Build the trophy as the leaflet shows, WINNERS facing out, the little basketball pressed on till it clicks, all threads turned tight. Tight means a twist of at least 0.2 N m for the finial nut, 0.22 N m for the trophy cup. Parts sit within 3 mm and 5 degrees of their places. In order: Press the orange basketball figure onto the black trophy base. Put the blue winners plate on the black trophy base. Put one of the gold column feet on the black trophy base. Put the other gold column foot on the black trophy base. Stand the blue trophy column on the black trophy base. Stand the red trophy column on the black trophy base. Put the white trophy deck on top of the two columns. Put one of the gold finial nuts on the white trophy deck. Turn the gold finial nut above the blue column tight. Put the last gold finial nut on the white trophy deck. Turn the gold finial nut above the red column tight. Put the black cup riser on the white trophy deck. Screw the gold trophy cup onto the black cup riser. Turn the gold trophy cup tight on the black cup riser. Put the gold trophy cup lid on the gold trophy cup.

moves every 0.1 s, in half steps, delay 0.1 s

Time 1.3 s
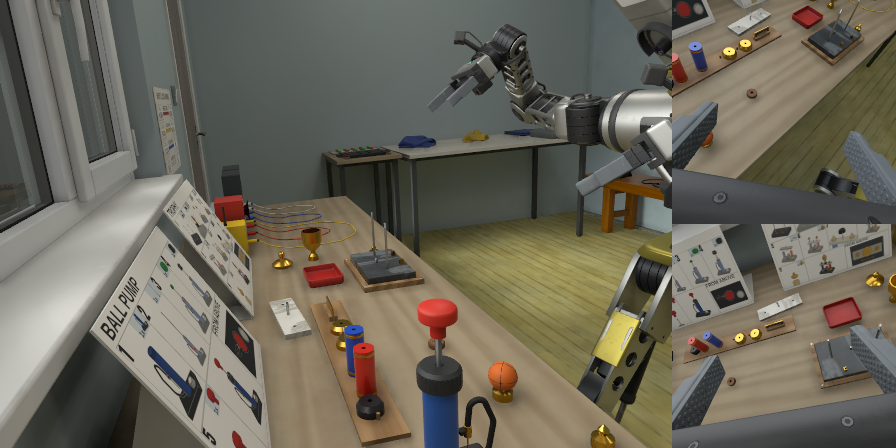C515 R556511538422559479482512598110e631517602 L592539432439558554568502573110e663549357

hold
R495510487500496500500
R487526464500490500494
R479542440501482502500
R473554423501476502493
R470562413501472504500
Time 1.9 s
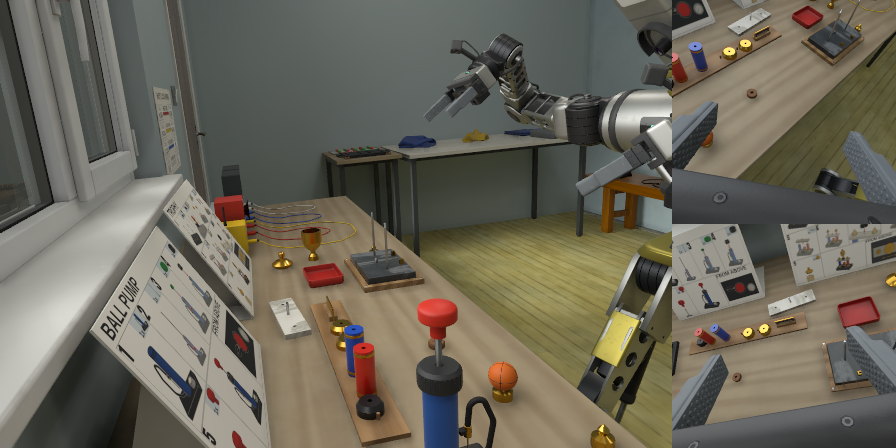C515 R553516531423558473475511596104e627517601 L592539432439558554568502573110e663549357

R469564411501472504496
R471562411503472501500
R475562409503472501497
R479564410501472504500
R484564410501472504496
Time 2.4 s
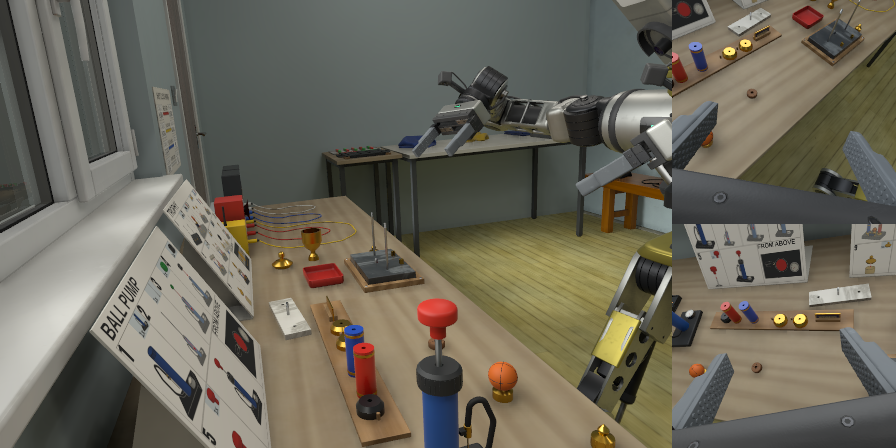C515 R545533507432558455451509587094e607521596 L592539432439558554568502573110e663549357

R488564411501472502500
R492564410501472502497
R497566408501472504500
R500566409501472504496
R502564408501472502500e451544445
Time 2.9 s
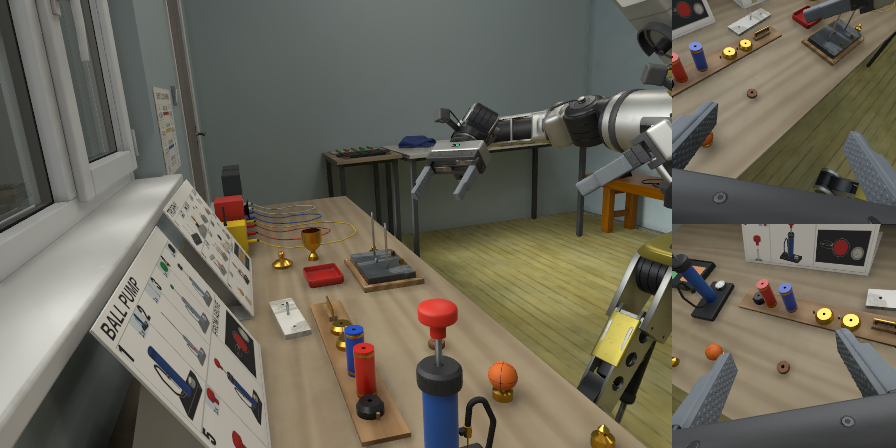C515 R542553480446557438428506569083e588534584 L592539432439558554568502573110e663549357

R504564409501472502497
R509564410503474503500
R513566411503474503496
R518564411501472502500
R523564414501472502497
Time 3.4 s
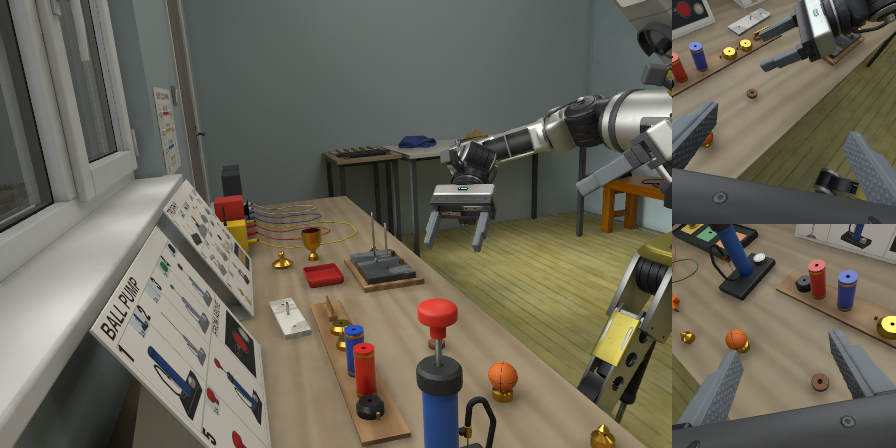C515 R544569457460557428414504551076e577547568 L592539432439558554568502573110e663549357

R527564414501472502500
R529562414501472504496e482530430
R530560415503474503500e484522429
R527556421501476502500
R523546437501480502500
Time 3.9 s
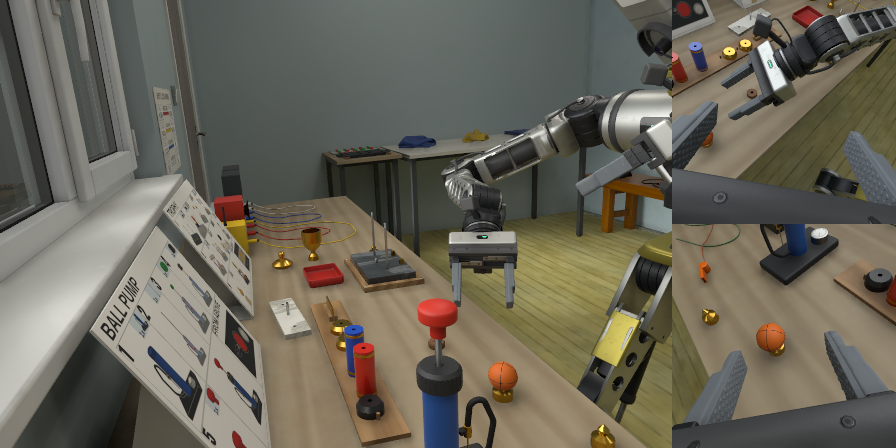C515 R552587432480558421403501525069e571556549 L592539432439558554568502573110e663549357

R513532459501486502500
R507516477500492500500
R503508490
hold
R500500500
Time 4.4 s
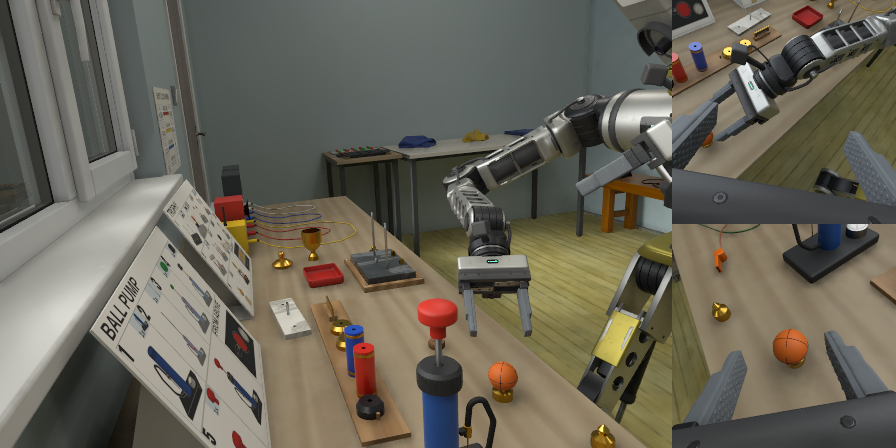C515 R555593423488558419401500516069e570559539 L592539432439558554568502573110e663549357

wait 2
R499504498500500500495
R498518488
R497534478500500500495
R494544470
R493546468501500502500
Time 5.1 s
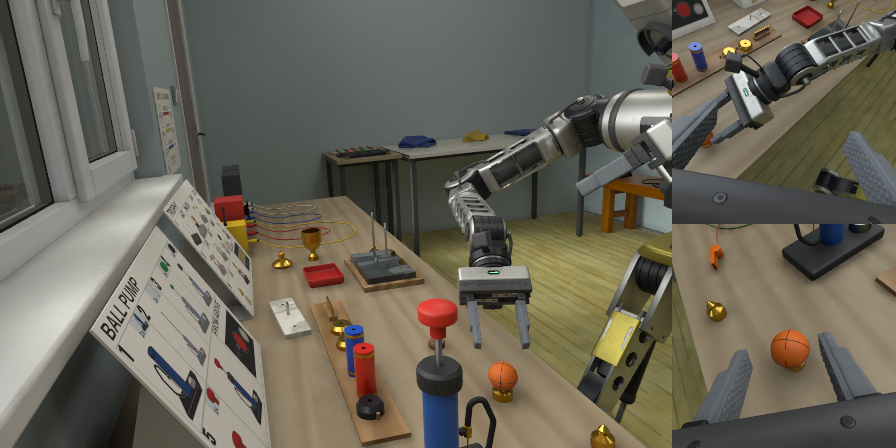C515 R554597421488558419401501515059e571561536 L592539432439558554568502573110e663549357

R495540472
R497534478
R496528482
R497522484
R499512492
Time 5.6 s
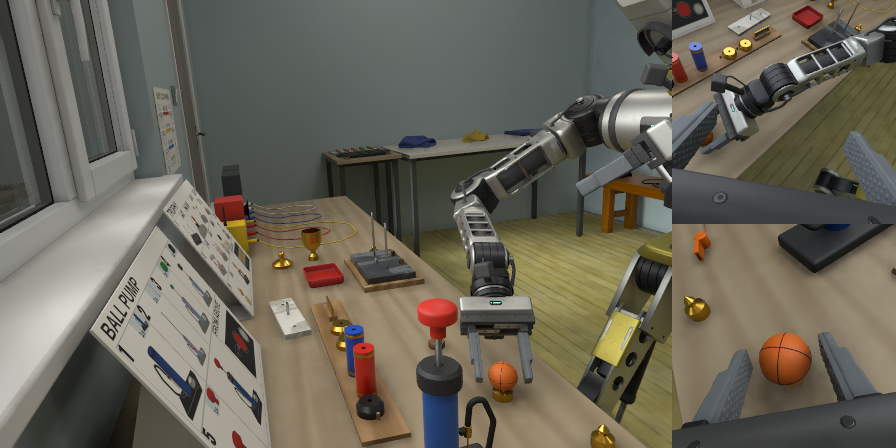C515 R553607414487558419401500515059e573565528 L592539432439558554568502573110e663549357

R501504497
hold
R500500500500500500460
R500500500500500500460
R500500500500500500460
R500500500500500500490
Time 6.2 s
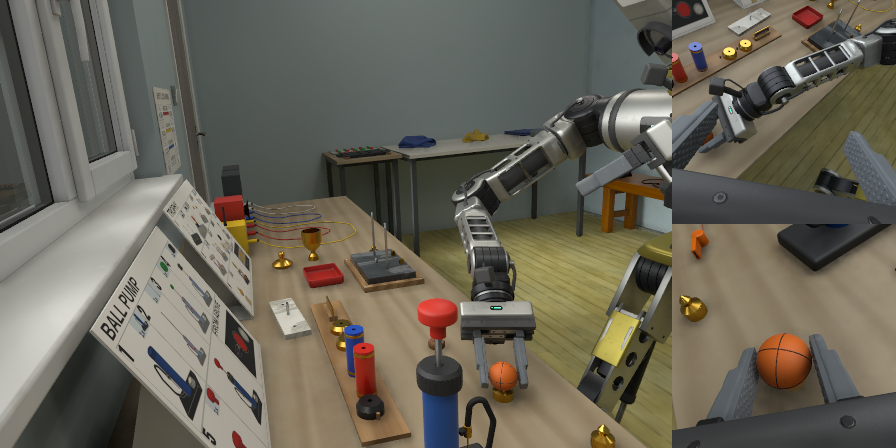C515 R553609413487558419401500515044e573565527 L592539432439558554568502573110e663549357

R500496500500500500490
R500484500500500500490
R498468501e487480506
R498454501e485474505
R500446500e487476505
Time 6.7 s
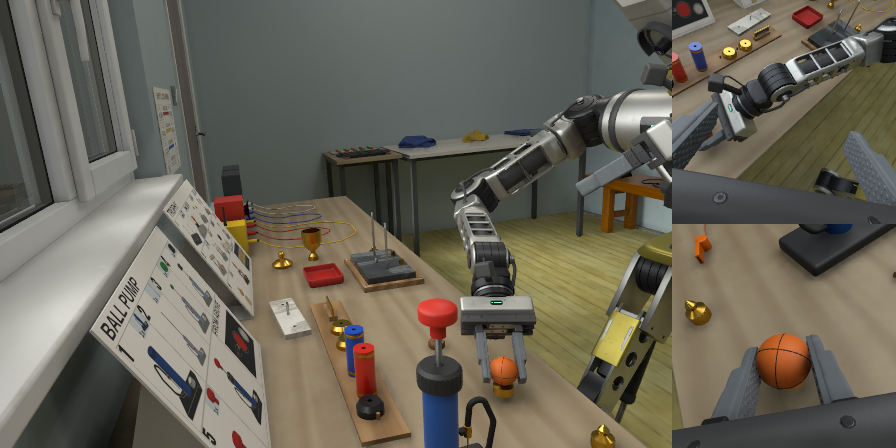C515 R553606413487558419401500515039e572563527 L592539432439558554568502573110e663549357

R500456500e491484503
R500470500
R499482498
R500490500
hold
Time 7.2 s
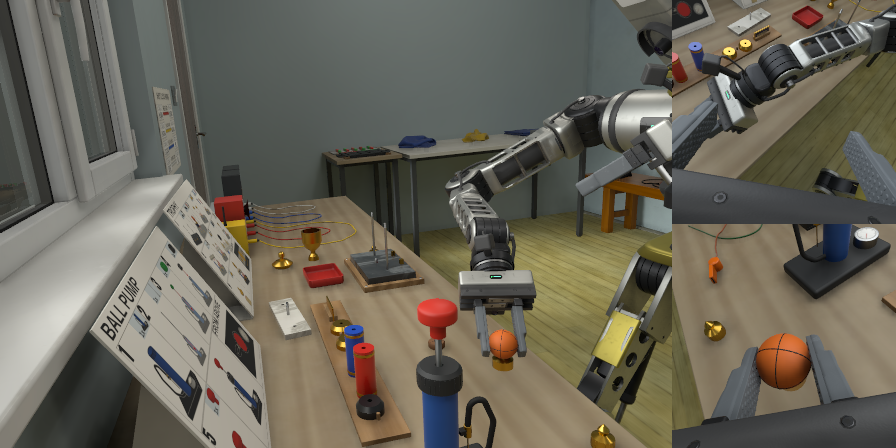C515 R553596413487558420401500515039e569559528 L592539432439558554568502573110e663549357

hold
hold
R512496523500504500500
R526490550500510500500
R537486576500516500500
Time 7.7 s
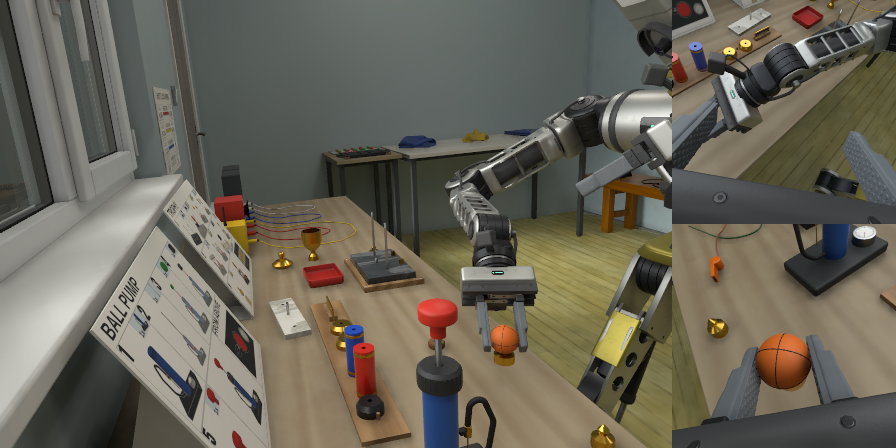C515 R555595416486558420402500517039e570560530 L592539432439558554568502573110e663549357

R544484589500520500500
R546484596500522500500
R542484597500522500500
R531486601500522500500e535496587
R518490606500522500500e537482593
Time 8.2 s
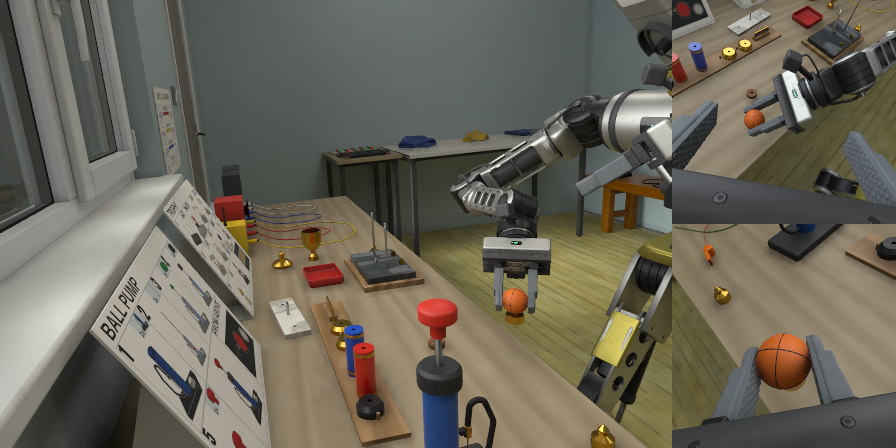C515 R565591438472558423406499534039e578565552 L592539432439558554568502573110e663549357

R504494609500522500500e541470598
R490496611500522500500e544456597
R479498611500522500500e546440596
R473500605500520500500e551436586
R475500587500516500500e553450566
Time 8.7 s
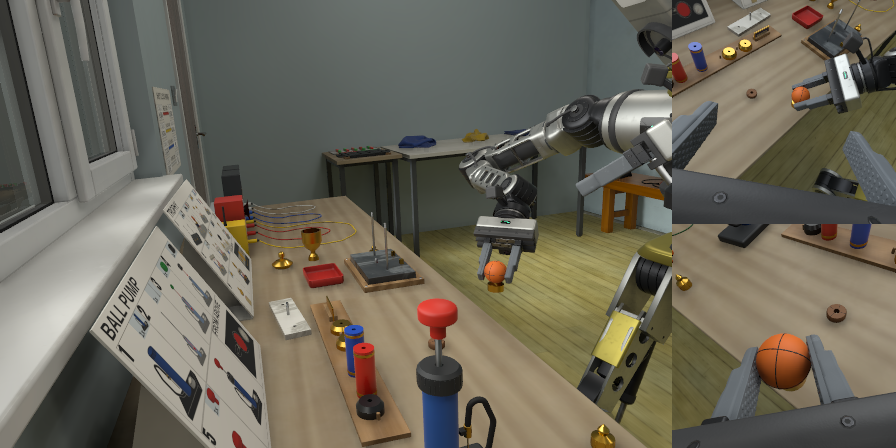C515 R565589470456558431416500554039e589555578 L592539432439558554568502573110e663549357

R479502567500514500500e549470549
R482502557500512500500e547480537
R483502555500512500500e543480534
R485500550502510499500e538478529
R488500544500508500500e536478524
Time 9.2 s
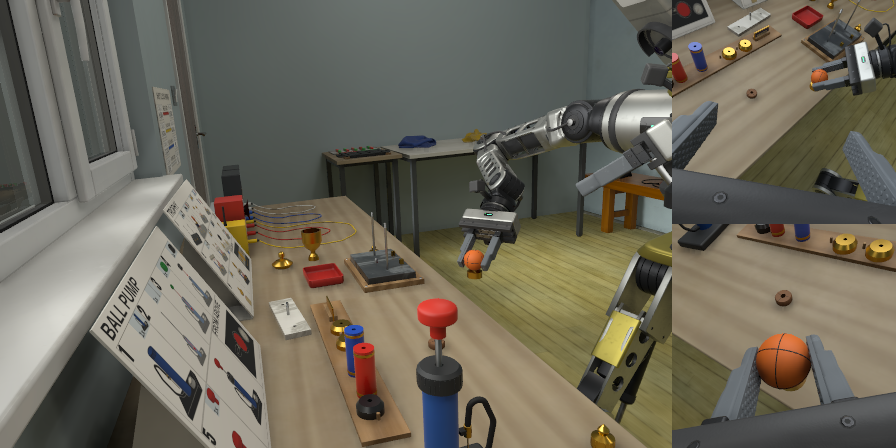C515 R560589488448558437423500564039e602546591 L592539432439558554568502573110e663549357

R487500543500508500500e534480520
R487502543500508500500e534484518
R487500543500510500500e538490517
R485500554501512502500e557502518
R481500568501514502500e581516519
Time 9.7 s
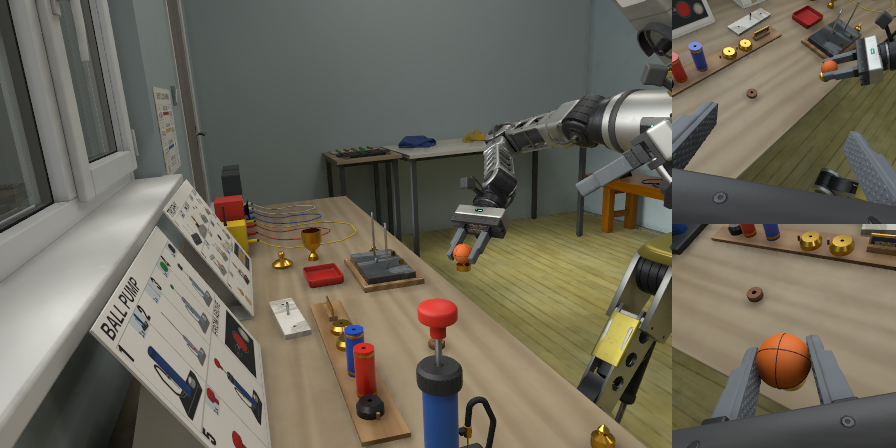C515 R557589499444558441428500569039e612541597 L592539432439558554568502573110e663549357

R478502577502514499500e587522514
R474500590502516499500e591522506
R472498601501520502500e594518503
R471500610501522502500e588516497
R469500612500522500500e573518491
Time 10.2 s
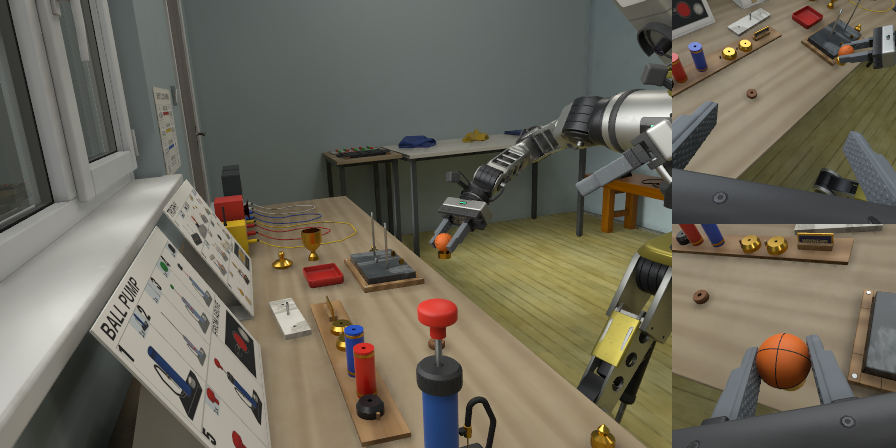C515 R551589523435558451440499580039e635545600 L592539432439558554568502573110e663549357

R469500610500522500500e561522487
R470500608500522500500e549532483
R460502605501522502500e530548477
R449508598501524502500e507566472
R428516567500526500500e465570472
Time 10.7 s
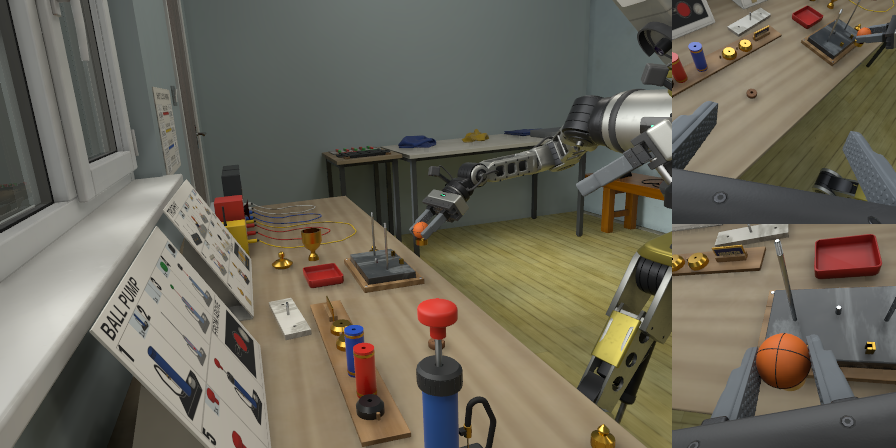C515 R541589552426557465457499590039e650552596 L592539432439558554568502573110e663549357

R408522534500526500500e427558479
R400524505502524499500
R407524488502520499500
R431516484500514500500
R456510488501510502500
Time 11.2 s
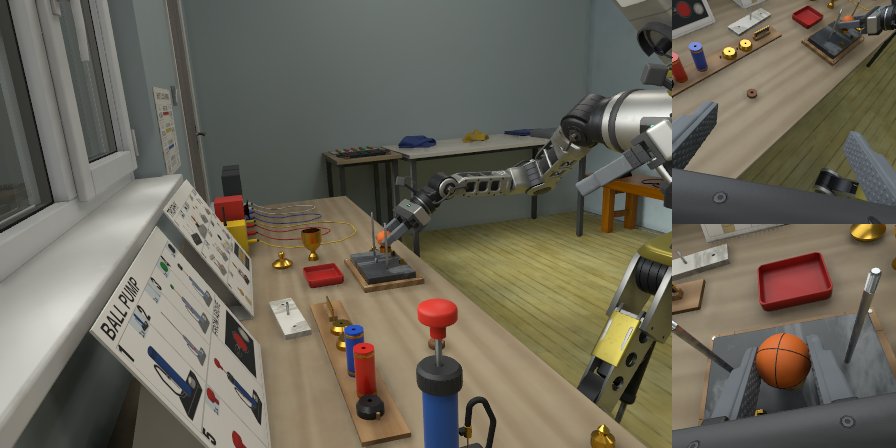C515 R520595558421558480475500597039e633566590 L592539432439558554568502573110e663549357

R477506493
R490502497500502500500
R497500499
hold
hold
R500506500
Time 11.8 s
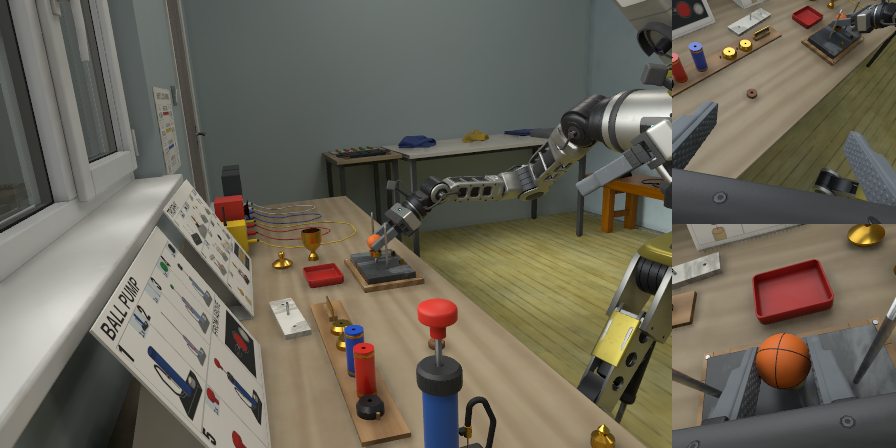C515 R513596557420558484480500598039e626569587 L592539432439558554568502573110e663549357

R499512498503502501500
R499514498
R500512500500500500500
hold
R500504500
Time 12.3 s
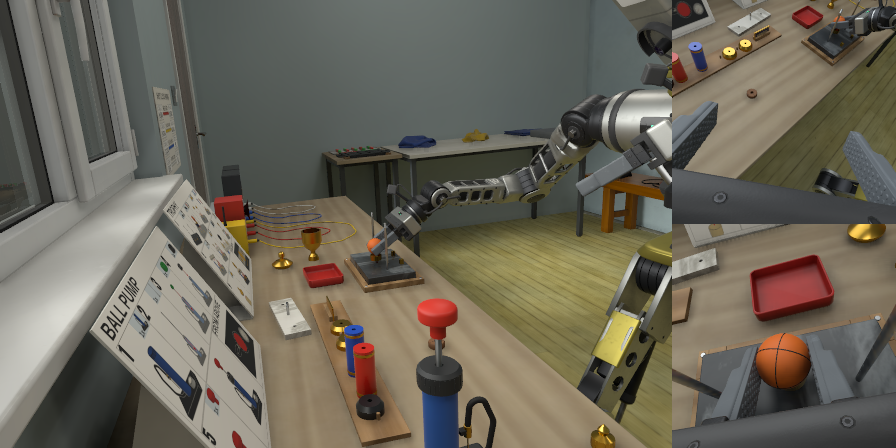C515 R513599557420558485481499598039e627570586 L592539432439558554568502573110e663549357

hold
hold
R500506500
R500510500
R498512501
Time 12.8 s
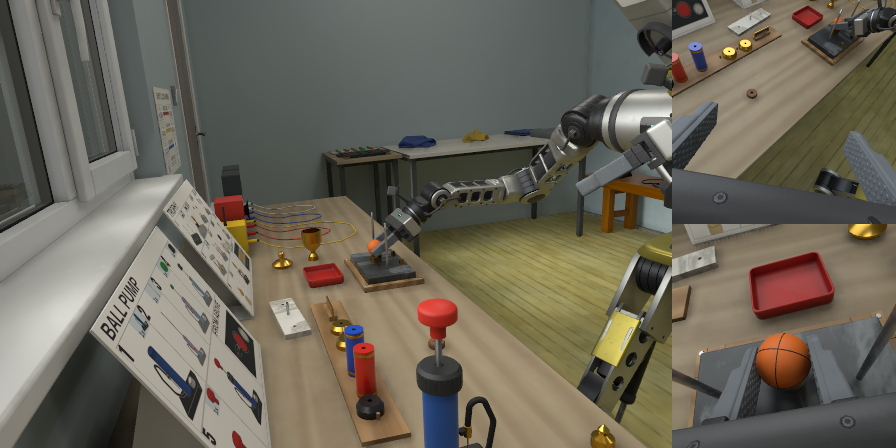C515 R513600557420558485480499598039e627571586 L592539432439558554568502573110e663549357

R500510500
R500510500
R500512500
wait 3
R500504500
R500496500500500500500
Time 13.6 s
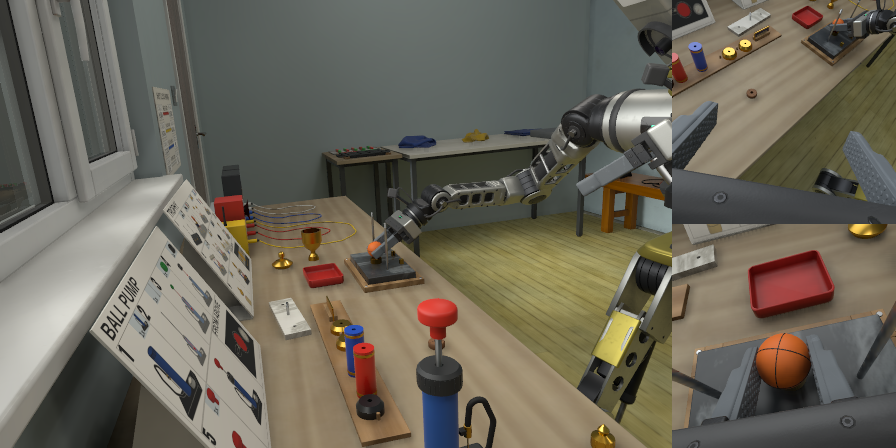C515 R513601557419557485480499598039e627571586 L592539432439558554568502573110e663549357

R500494500
hold
hold
hold
R498496501
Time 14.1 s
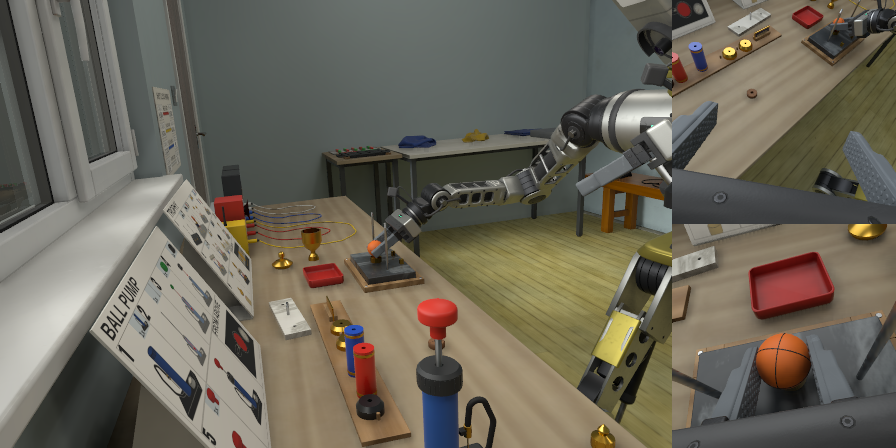C515 R513601557419557485480499598039e627571586 L592539432439558554568502573110e663549357

R498492501
R500492500
hold
hold
R500508500
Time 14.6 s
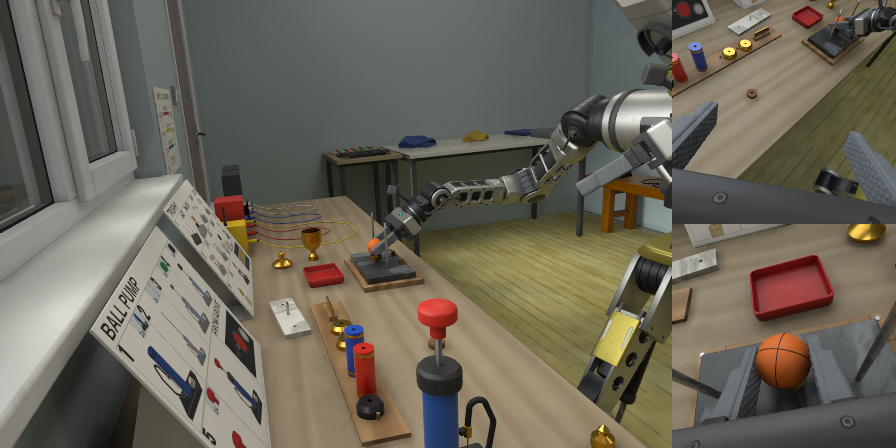C515 R513599557419557485480499598039e627571586 L592539432439558554568502573110e663549357

R500514500499500498500
R500516500
R500512500
R500514500
R500516500
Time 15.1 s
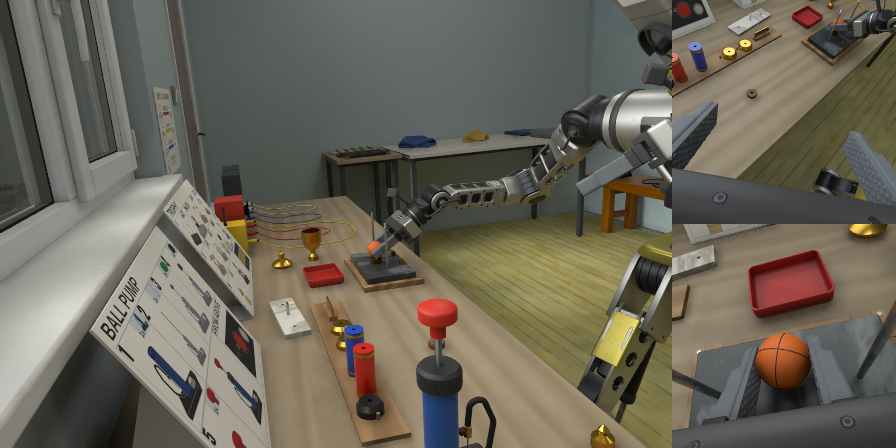C515 R513601557419557484480499598039e627571586 L592539432439558554568502573110e663549357

hold
R500516500
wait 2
R500506500e499496503
R500496500500500500500e499494504
R500494500e499496503
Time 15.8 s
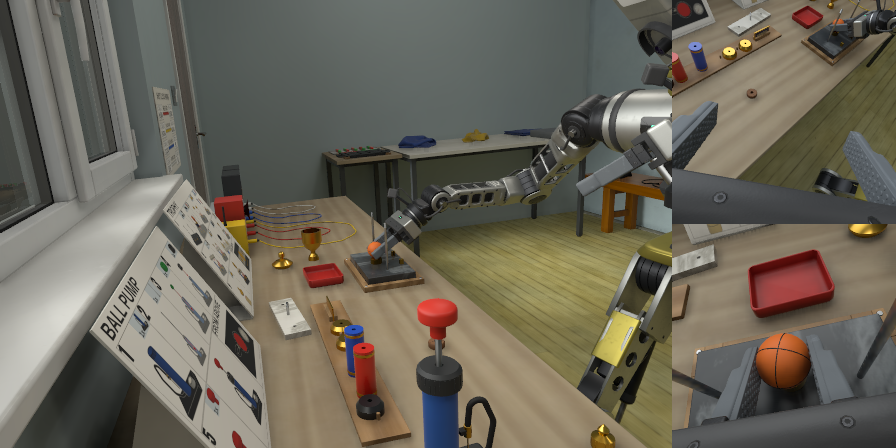C515 R513601557419557484480499598039e627571586 L592539432439558554568502573110e663549357

Re498498501
hold
hold
R500496500
R500498500500500500511
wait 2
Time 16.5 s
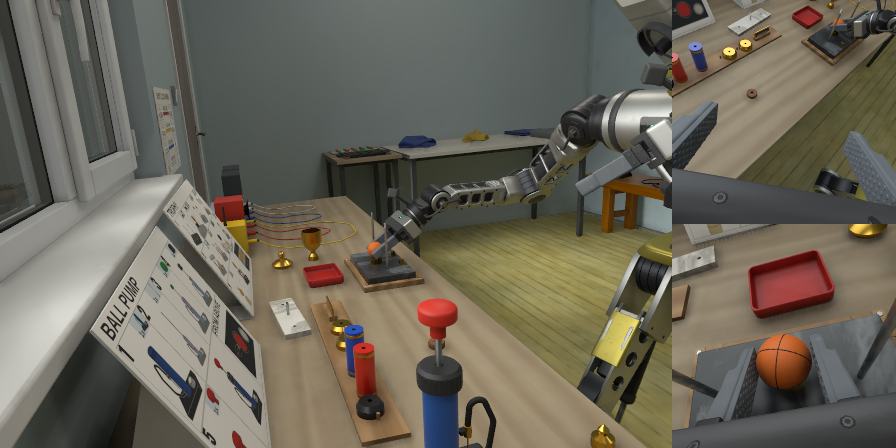C515 R513601557419557484480499598045e627571586 L592539432439558554568502573110e663549357

R500504500
hold
hold
hold
Re504510492
Re507530477
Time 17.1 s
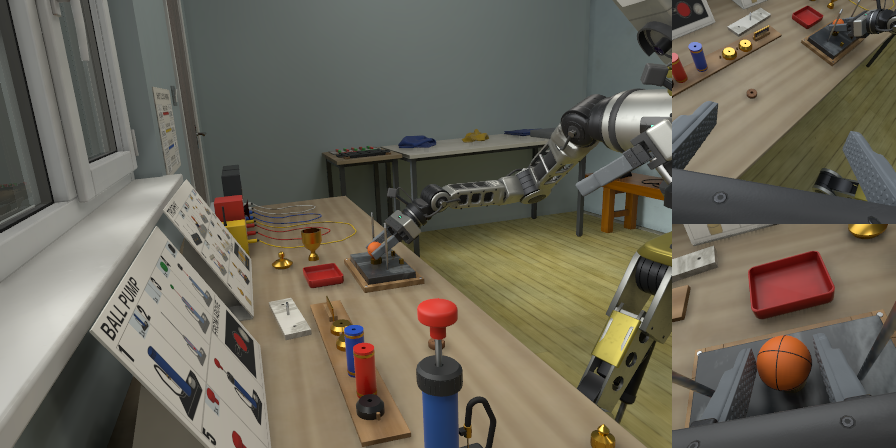C515 R513601557419557484480499598050e627571586 L592539432439558554568502573110e663549357

Re508546461
Re507550453
Re504546450
Re501534461
hold
